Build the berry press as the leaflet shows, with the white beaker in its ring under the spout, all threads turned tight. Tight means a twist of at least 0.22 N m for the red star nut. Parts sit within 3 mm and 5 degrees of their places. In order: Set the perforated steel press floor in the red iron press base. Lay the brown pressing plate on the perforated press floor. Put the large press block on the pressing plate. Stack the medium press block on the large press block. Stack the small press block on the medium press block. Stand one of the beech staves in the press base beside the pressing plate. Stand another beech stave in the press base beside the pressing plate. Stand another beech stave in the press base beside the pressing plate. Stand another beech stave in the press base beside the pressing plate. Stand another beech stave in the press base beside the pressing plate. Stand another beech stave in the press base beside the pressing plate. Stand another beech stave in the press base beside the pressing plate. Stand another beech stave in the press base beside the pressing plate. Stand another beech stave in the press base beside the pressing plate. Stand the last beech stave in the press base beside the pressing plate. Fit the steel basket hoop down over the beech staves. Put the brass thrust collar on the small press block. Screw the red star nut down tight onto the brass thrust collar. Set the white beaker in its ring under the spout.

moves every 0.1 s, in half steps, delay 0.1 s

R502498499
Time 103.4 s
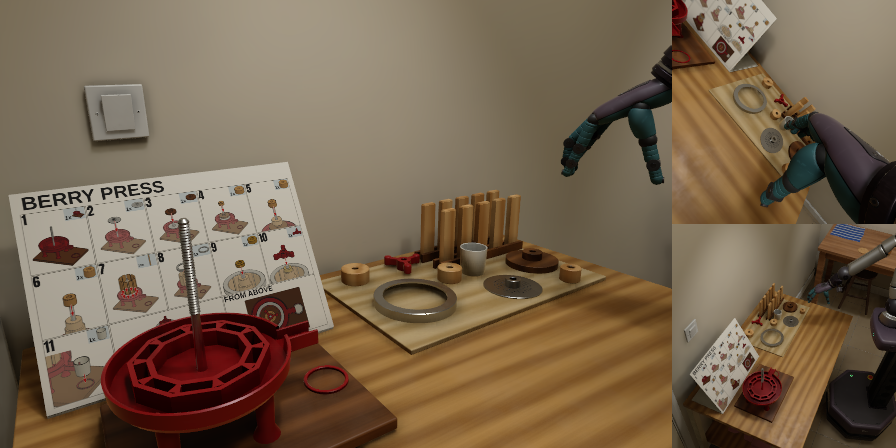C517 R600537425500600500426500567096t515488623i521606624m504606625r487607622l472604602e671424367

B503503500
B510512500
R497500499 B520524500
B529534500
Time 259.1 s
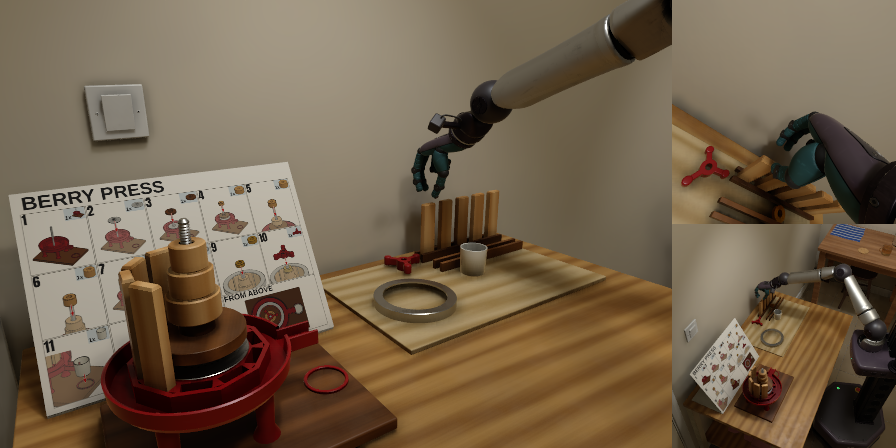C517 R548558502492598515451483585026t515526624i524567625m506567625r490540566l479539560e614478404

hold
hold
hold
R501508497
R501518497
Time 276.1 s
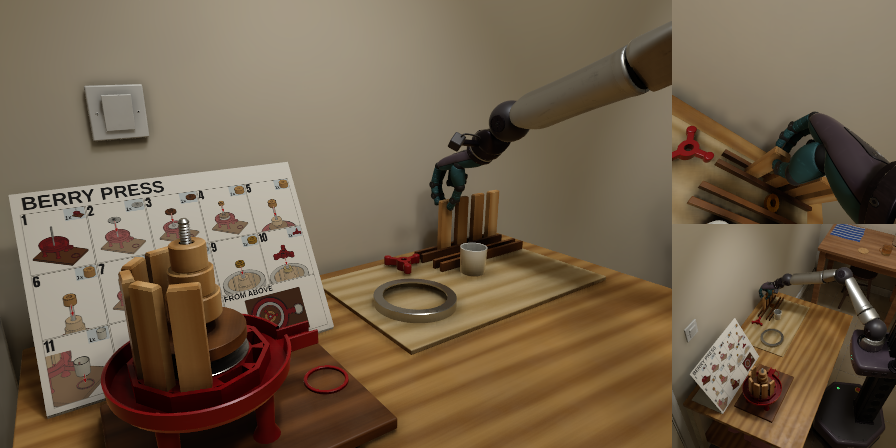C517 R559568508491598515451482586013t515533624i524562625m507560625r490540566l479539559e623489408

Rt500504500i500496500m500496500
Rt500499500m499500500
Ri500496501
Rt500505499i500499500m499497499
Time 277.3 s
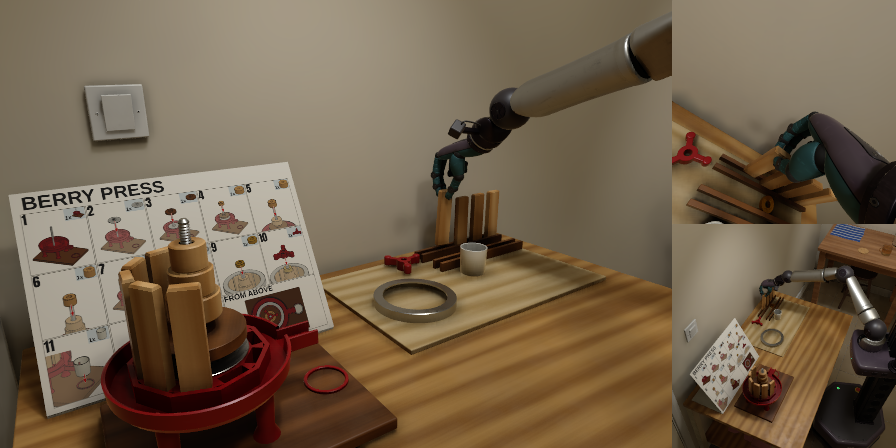C517 R558559507491598515451482586007t516536624i523559625m506557625r490540560l479539554e623484406

R460440428500496500500r500501497l500501498e498430466
R449446407499494498500e489420457
R442452392497492499500
R437456386497492499500r500501498l500501498
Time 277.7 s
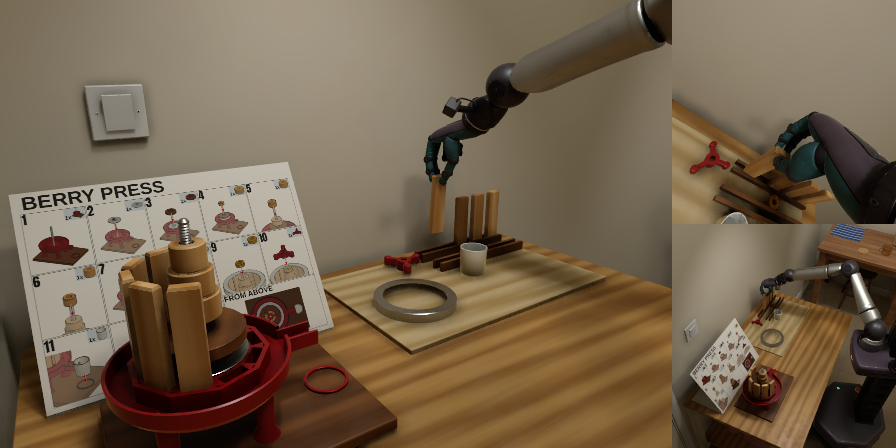C517 R550549493491599515448483584007t516536624i523558625m506557625r490541558l479540553e622470399

R435462382497492499500
R432466381499492498500
R435470382500494500500r499502499
R435470382498494501500
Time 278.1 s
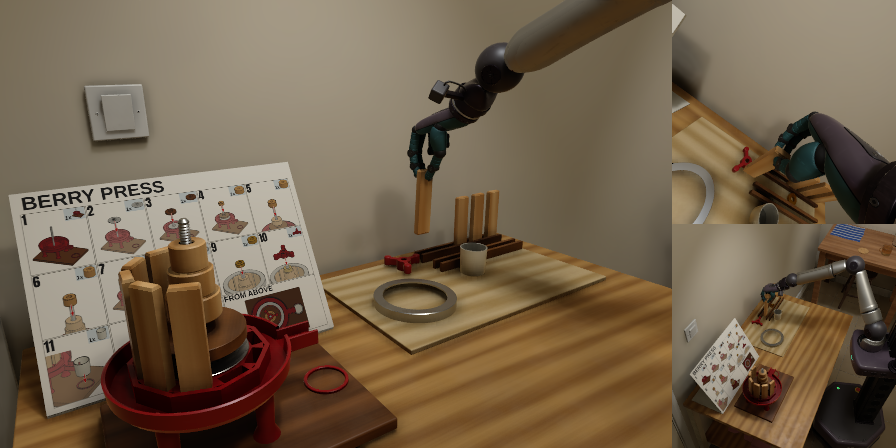C517 R538543472491599514445483582007t516536624i523558625m506557625r490542556l478541551e613455387

R435472382497494499500
R434474381497492499500e458450431
R434476381499492498500e457456430
R437476382499492498500e459460431
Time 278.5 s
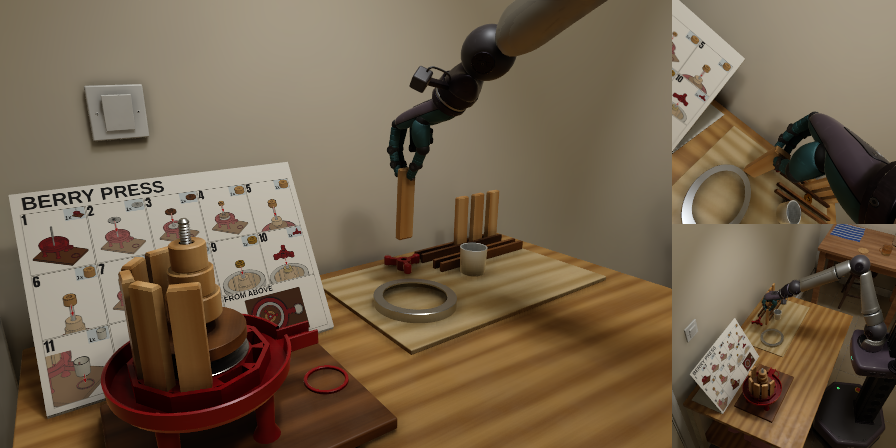C517 R526539452491599513441484579007t516536624i523558625m506557625r490543556l478541551e605445374

R434476381e459464431
R435478382498494501500e463470433
R434480381498494501500e466476436
R434482381499492498500e471480441
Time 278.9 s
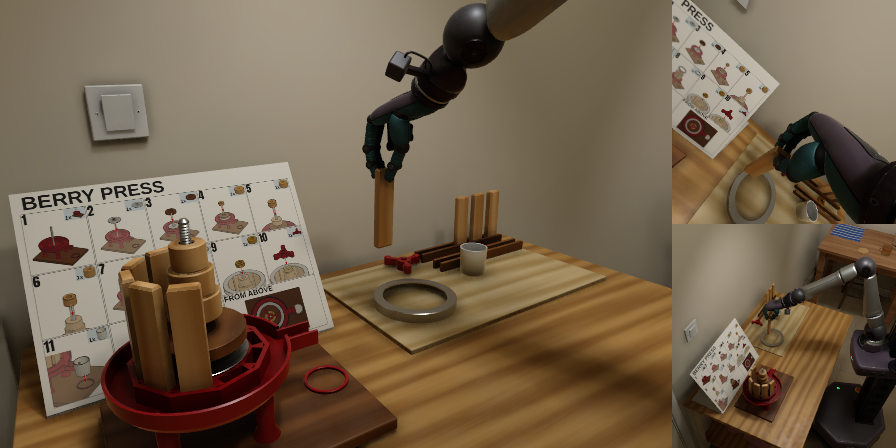C517 R514535431490599512438485577007t516536624i523558625m506557625r490543556l478541551e598439361

R434482381499492498500e474484448
R435484382e477488455
R435484382500494500500
R435486382498492501500
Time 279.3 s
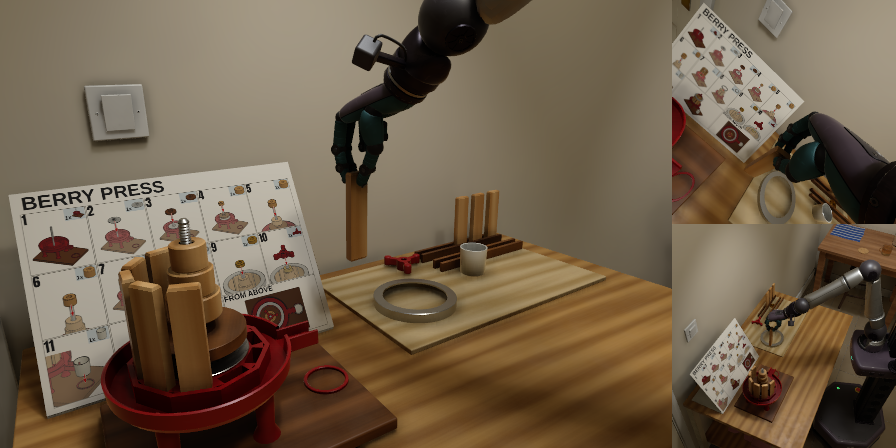C517 R502532410491599511435485575007t516536624i523558625m506557625r490543556l478541551e594437352

R434486381497492499500
R436488380497492499500
R434490381499492498500
R435492382500492500500
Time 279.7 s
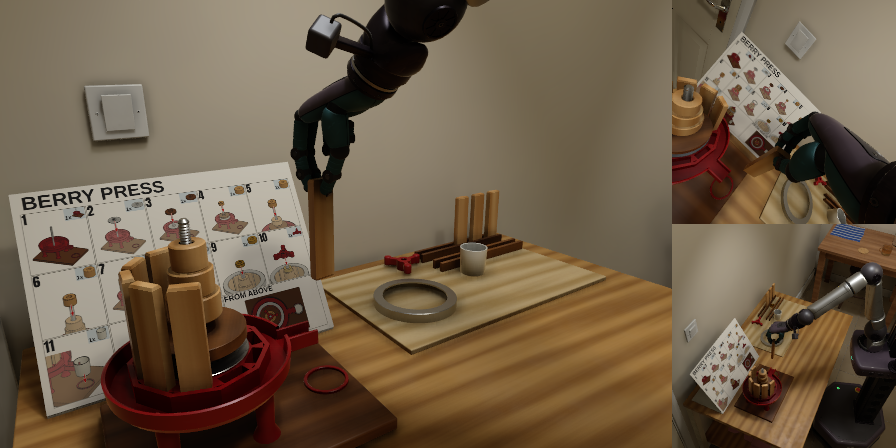C517 R490530389491599510431486572007t516536624i523558625m506557625r490543556l478541551e589436348

R435494382500494500500
R437498382500494500500e454512497
R439502387498492501500
R445508400497492499500
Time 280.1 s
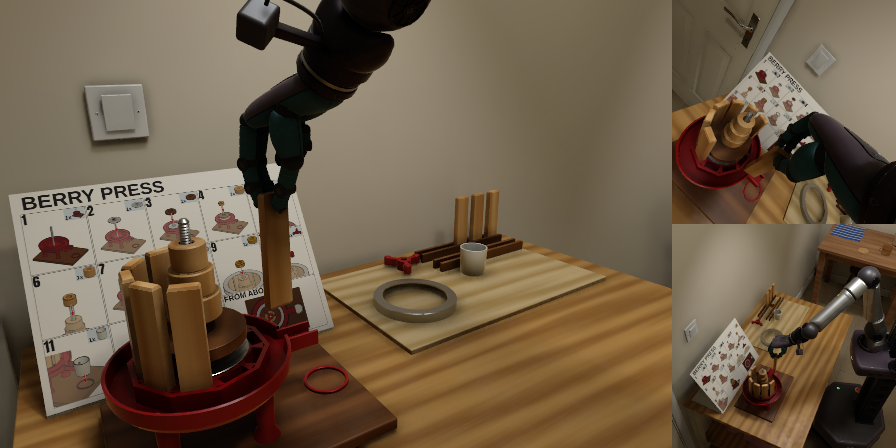C517 R478530368491599509429487569007t516536624i523558625m506557625r490543556l478541551e582438347

R457516421
R472528444500496500500
R486536469
R497538488
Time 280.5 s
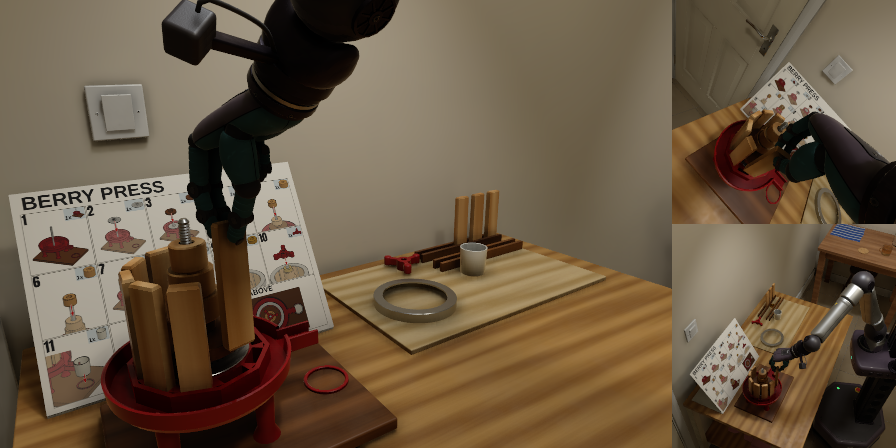C517 R471535356491599509427487567007t516536624i523558625m506557625r490543556l478541551e574441346

R503528497
hold
hold
R502500499
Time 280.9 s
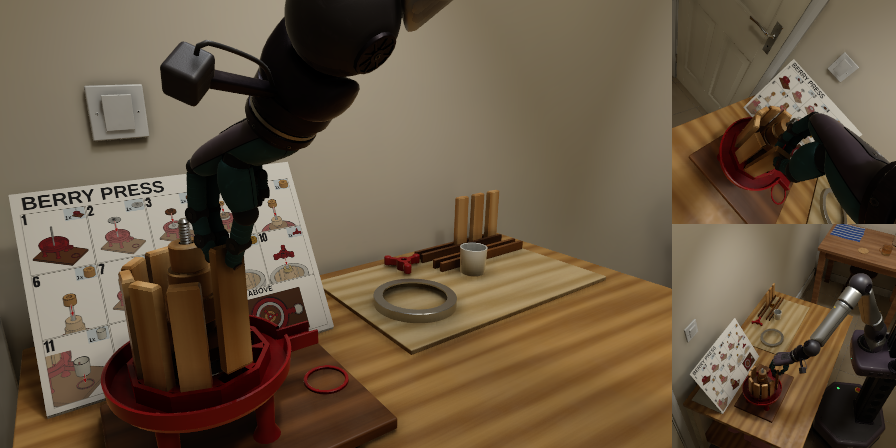C517 R471538356491599509426487567007t516536624i523558625m506557625r490543556l478541551e572442346

hold
hold
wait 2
R506498504t500518493
hold
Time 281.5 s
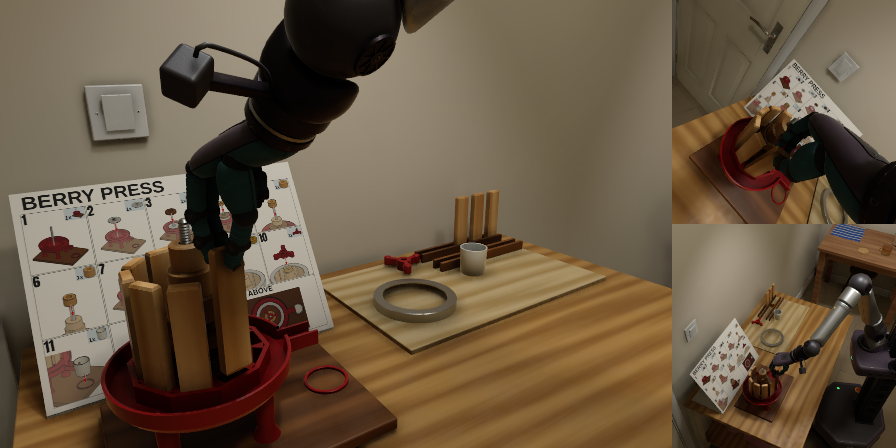C517 R471539356491599509426487567007t516536624i523558625m506557625r490543556l478541551e572442346

hold
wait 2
R503498501
R499500503500498500500
R496502506502496499500
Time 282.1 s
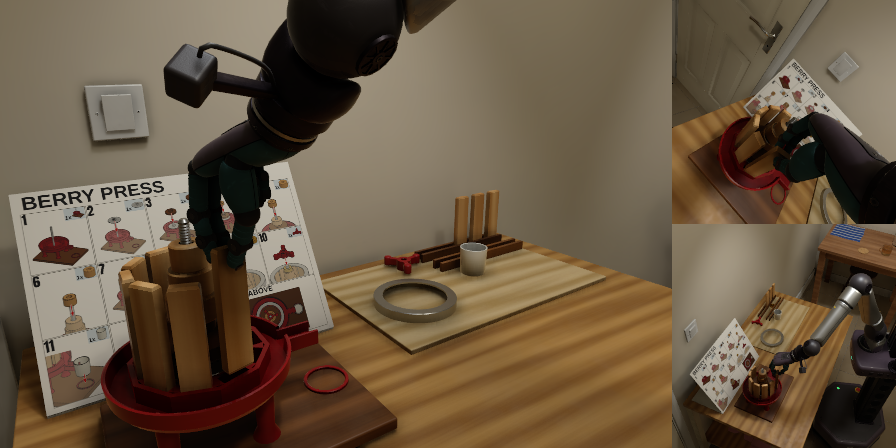C517 R471539357491599509426487566007t516536624i523558625m506557625r490543556l478541551e572442347

R493504508502494499500
R493506508503492501500
R496508506
R499510503
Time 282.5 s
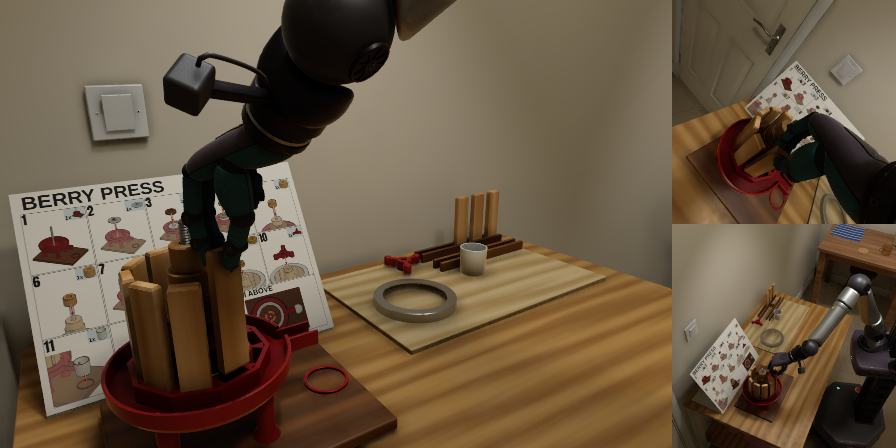C517 R470540358490599510424486563007t516536624i523558625m506557625r490543556l478541551e571443347

R501510502
R503512501
R503512501
R504512500
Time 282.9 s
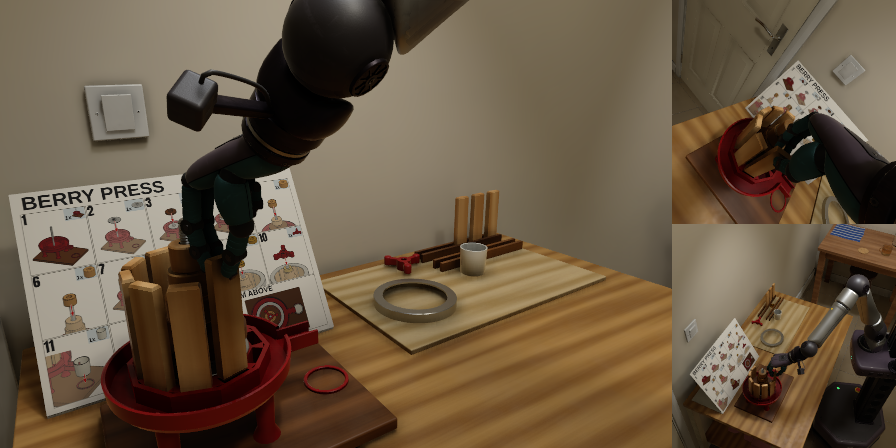C517 R469542358490599510424486563007t516536624i523558625m506557625r490543556l478541551e569443348

R502510499
R502512499
R502512499
R504512500
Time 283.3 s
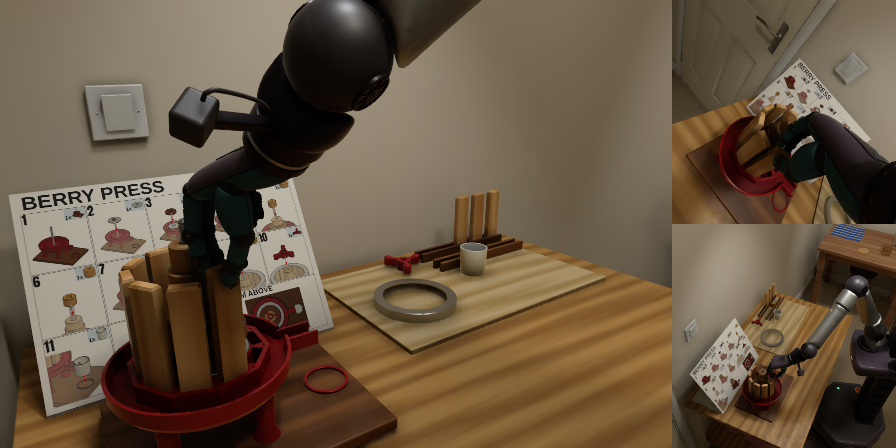C517 R469545358490599509424486563007t516536624i523558625m506557625r490543556l478541551e568444348

R504512500
R503512501
hold
hold
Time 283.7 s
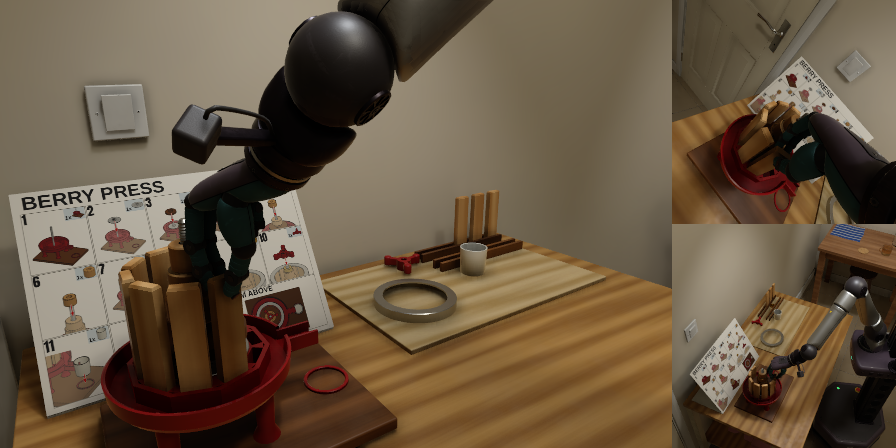C517 R469547358490599509424486563007t516536624i523558625m506557625r490543556l478541551e567445348

R504498500
hold
hold
R503498501
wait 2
R503500501t500512496i499494498m500493497
R503498501t500503499i500499499m500498499
R503486501t500498500i500502500m500502500
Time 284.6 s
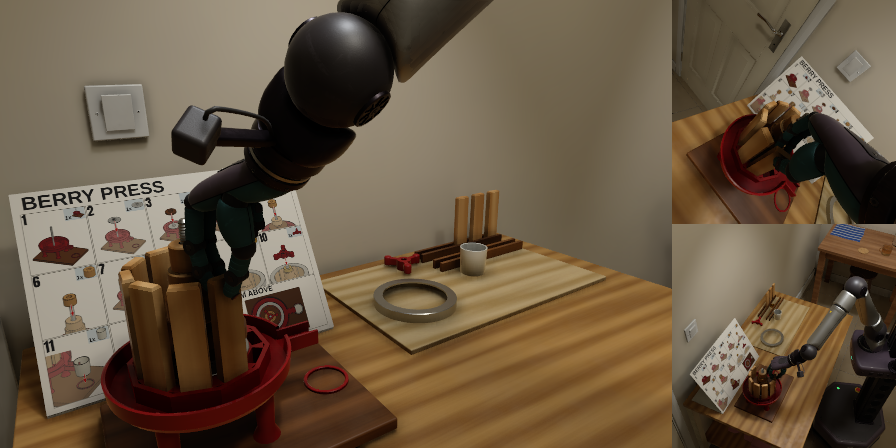C517 R469547358490599510424486563008t516535624i523558625m506557625r490543556l478541551e567445348

R505472502t500497500i500504500m500504500
R513458514t500494500i500507500m500508500r500499501l500500501
R523456531500502500500t500492500i500508500m500509500r500498504l500499503
R541460560500504500500t500494500i500505500m500506500r500499503l501497504
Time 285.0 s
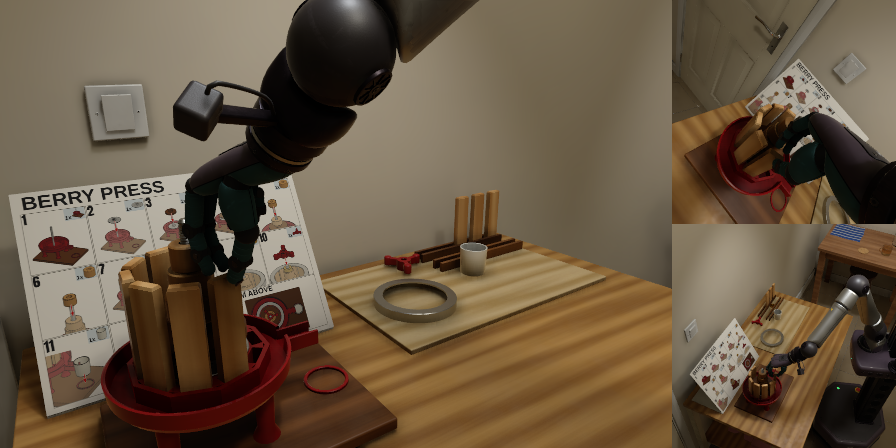C517 R471541360490599510424486563020t516530624i524565625m506565625r490542557l478541552e571442347

R555470582500506500500r500498506l501498505
R566478602500508500500r500500504l501499503
R572486608501508502500r500499503
R573492612501508502500r500500502l500500502
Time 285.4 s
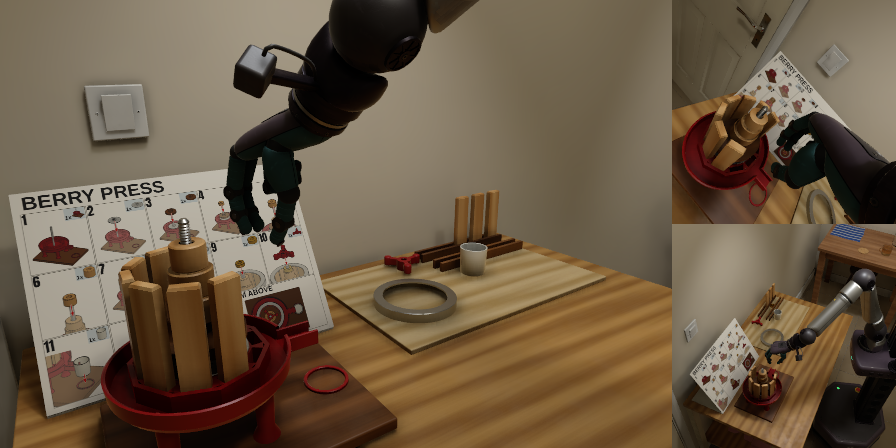C517 R481537377490599510426486566026t515526624i524567625m506567625r490541562l479539556e581439348

R573496612501508502500r500500502
R573498612500506500500r500500502e540494519
R575500611500506500500r500500502l501500502
R574502613500508500500
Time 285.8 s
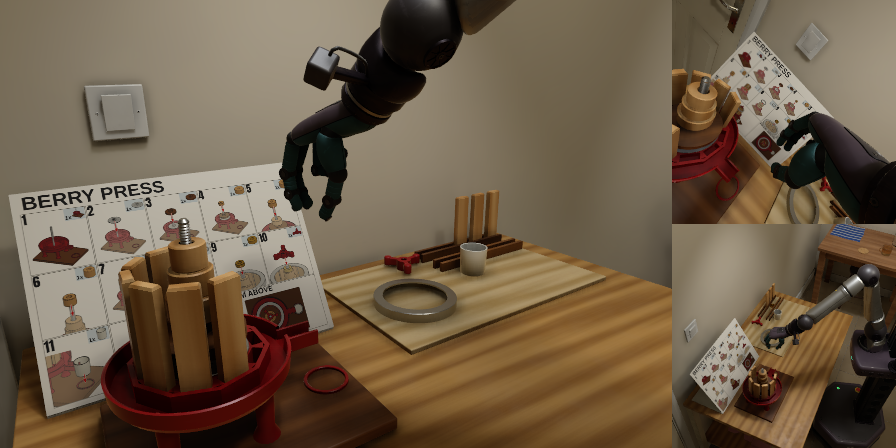C517 R495537399490599511430486570026t515526624i524567625m506567625r490541565l479539559e588437351

R573504612501508502500
R573506612501508502500
R575506611501508502500
R576508613
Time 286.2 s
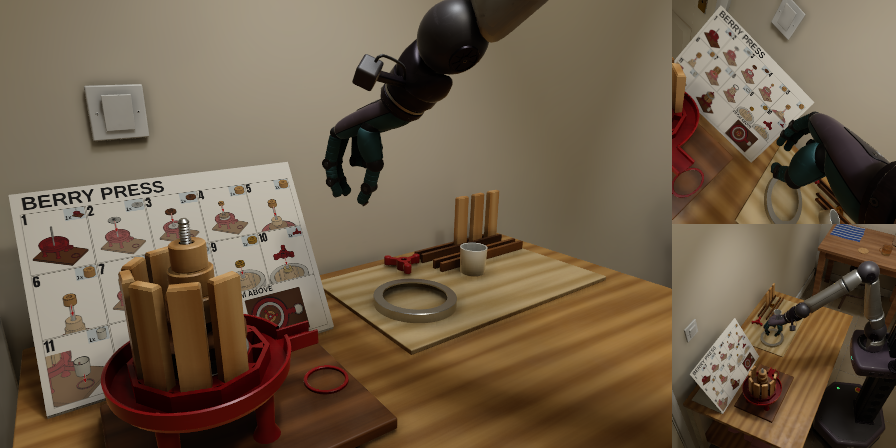C517 R508538419490599511433485573026t515526624i524567625m506567625r490541565l479539559e593438355

R573508612500506500500
R573510612500508500500e543522566
R572510610501508502500e549526568
R573510612501508502500
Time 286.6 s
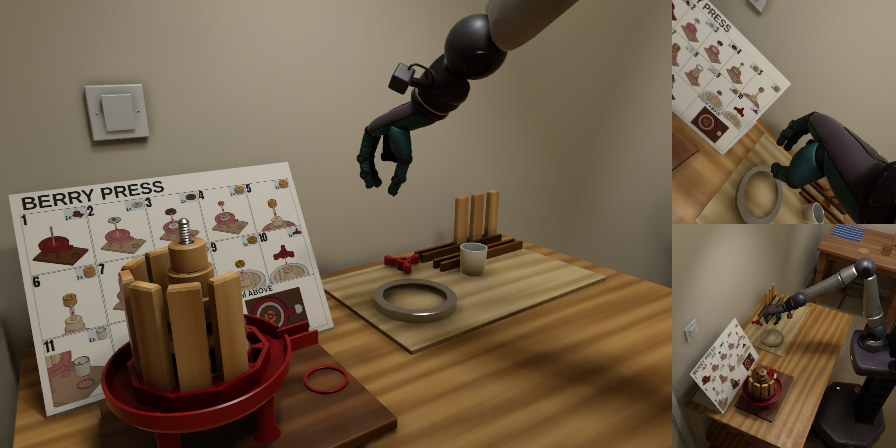C517 R519540436491599512436485575026t515526624i524567625m506567625r490541565l479539559e600441366

R573510612501506502500
R572512610501506502500
R572514610503508501500
R572516610503508501500
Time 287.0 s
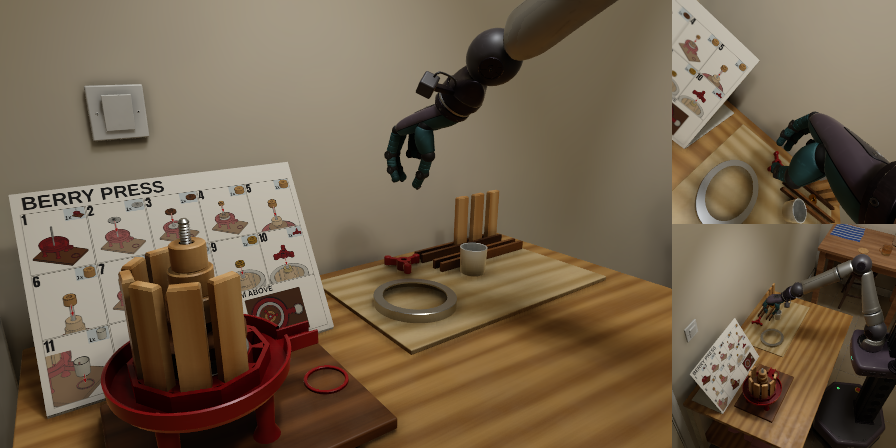C517 R533543459490599513440484578026t515526624i524567625m506567625r490541565l479539559e611448379

R572516610502508499500
R572518610500508500500e566570567
R572518608501506502500
R572520608501506502500
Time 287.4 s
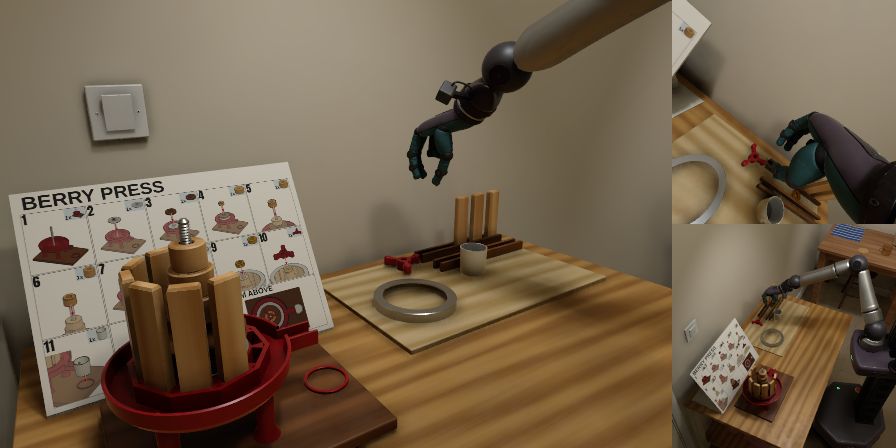C517 R544546476491599513443484580026t515526624i524567625m506567625r490541565l479539559e622460391

R572520608501508502500
R572522608503508501500
R571524606503508501500
R569528603503508501500
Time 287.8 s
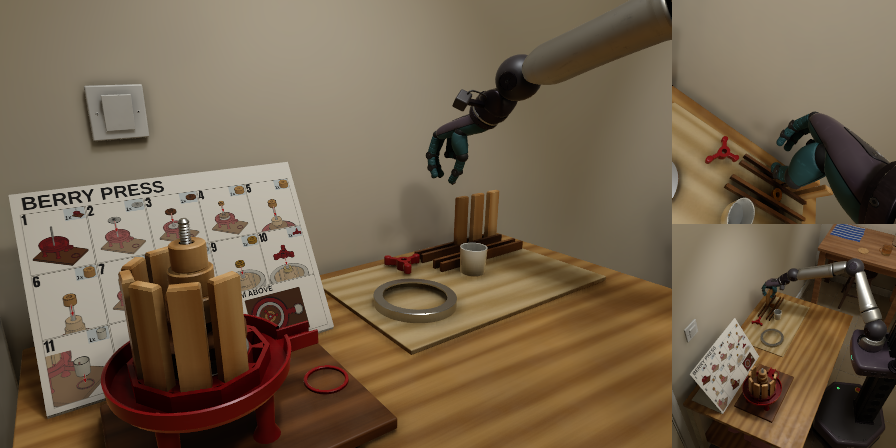C517 R558550498491599514447483583026t515526624i524567625m506567625r490541565l479539559e629475400

R565530598502508499500
R554530585500508500500e503584536
R544530568
R529528544503504501500
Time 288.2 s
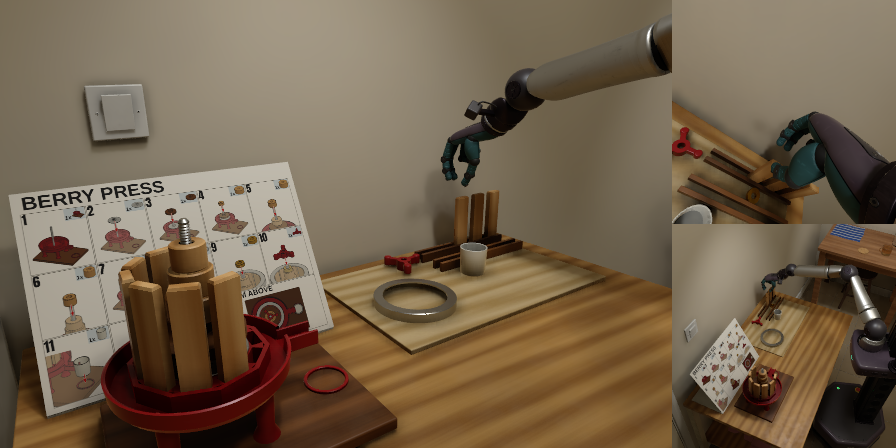C517 R568556513491599514450484585026t515526624i524567625m506567625r490541565l479539559e630489407

R518524525
R509512509
hold
R502500499500500500500
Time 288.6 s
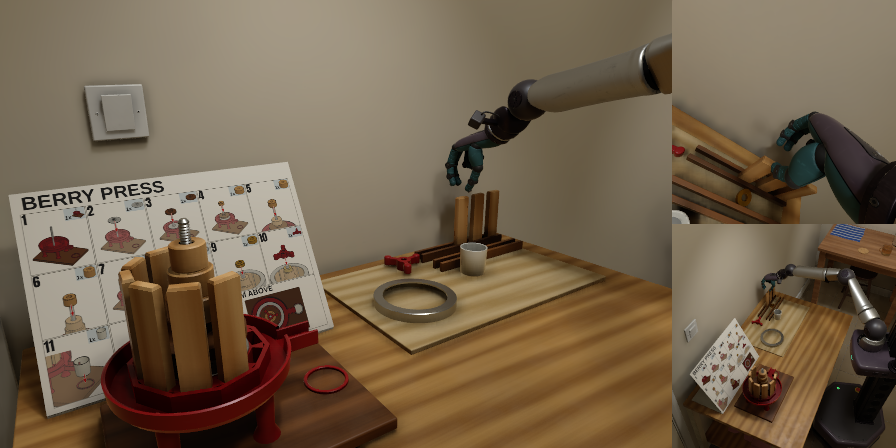C517 R569559515491598515451483585026t515526624i524567625m506567625r490541565l479539559e630494408

hold
hold
R500506496
R500516496
